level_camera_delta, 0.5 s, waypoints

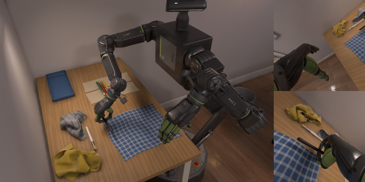R -203 846 857, -1 100 -1, -89 -1 -46, 2, tips 18 34 106, 19 57 108, 6 45 62, -10 42 56, -22 42 51. L 116 607 559, 0 100 0, 91 0 42, 96, tips 15 12 123, 21 -106 124, 4 -106 125, -13 -107 122, -28 -104 102. Base. Camera 1672, -2 60 80, 100 4 0

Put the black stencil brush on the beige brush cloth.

R474485698501500500498t500503499i501495498m500499501r500500500l500500500 L500500499500500500500 B500500500
